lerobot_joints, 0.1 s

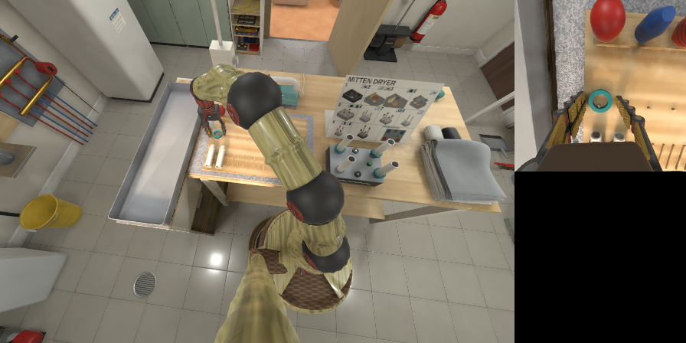R joints -40 34 23 70 0 52 37, 565 446 31, 0 0 -100, 5 -100 0, 63. Torso joints 216. Base. Camera 36 201 796, 38 2 -92, 6 -100 0
{"j1.pos": -39.7, "j2.pos": 34.2, "j3.pos": 23.1, "j4.pos": 70.1, "j5.pos": 0.2, "j6.pos": 52.4, "j7.pos": 36.8, "grip.pos": 48, "t1.pos": 215.7, "forward.pos": 0.0, "left.pos": 0.0, "turn_left.pos": 0.0}

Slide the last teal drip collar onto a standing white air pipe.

{"j1.pos": -39.7, "j2.pos": 34.2, "j3.pos": 23.1, "j4.pos": 70.1, "j5.pos": 0.2, "j6.pos": 52.4, "j7.pos": 36.7, "grip.pos": 18, "t1.pos": 215.7, "forward.pos": 0.0, "left.pos": 0.0, "turn_left.pos": 0.0}
